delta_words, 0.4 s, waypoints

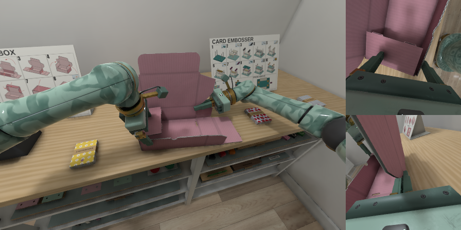R 100 340 426, -95 29 -12, -12 4 99, 2. L -84 327 297, 16 95 26, 14 24 -96, 100. Base. Head -16 42. Camera 406, 0 67 74, 100 0 0

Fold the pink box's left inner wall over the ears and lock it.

R left 1 up 2 near 1 ccw 1 tipleft 1 close 2 L left 8 down 4 near 9 tipnear 8 cw 25 tipleft 22 B500500500 E500500
